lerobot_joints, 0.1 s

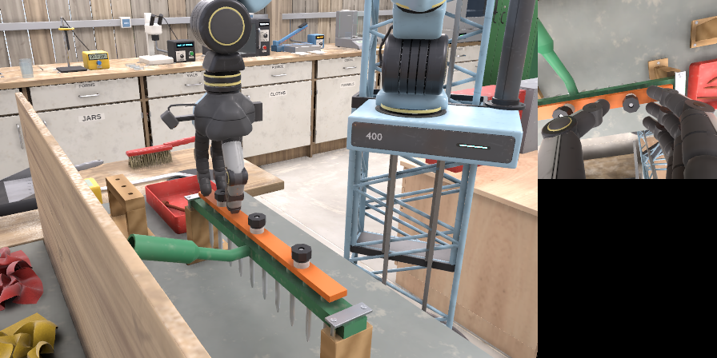R joints -5 25 -37 123 22 40 91, 528 -237 175, -1 -1 -100, -74 -67 1, 61, tips 0 -42 176, 30 40 178, 0 42 178, -30 40 178. Torso joints 523. Camera 1210 144 495, -85 -38 -36, -40 92 -1
{"j1.pos": -4.8, "j2.pos": 24.8, "j3.pos": -37.1, "j4.pos": 122.6, "j5.pos": 22.3, "j6.pos": 39.8, "j7.pos": 90.5, "grip.pos": 40, "thumb_x.pos": 0.0, "thumb_y.pos": -42.1, "thumb_z.pos": 175.8, "index_x.pos": 30.3, "index_y.pos": 39.9, "index_z.pos": 178.1, "middle_x.pos": 0.0, "middle_y.pos": 42.0, "middle_z.pos": 178.1, "ring_x.pos": -30.3, "ring_y.pos": 40.1, "ring_z.pos": 178.1, "t1.pos": 523.3}

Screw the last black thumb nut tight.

{"j1.pos": -4.8, "j2.pos": 24.2, "j3.pos": -37.2, "j4.pos": 122.6, "j5.pos": 21.9, "j6.pos": 39.8, "j7.pos": 90.0, "grip.pos": 40, "thumb_x.pos": 0.0, "thumb_y.pos": -42.7, "thumb_z.pos": 175.6, "index_x.pos": 30.3, "index_y.pos": 40.2, "index_z.pos": 178.5, "middle_x.pos": 0.0, "middle_y.pos": 41.4, "middle_z.pos": 178.0, "ring_x.pos": -30.3, "ring_y.pos": 40.7, "ring_z.pos": 178.4, "t1.pos": 523.4}
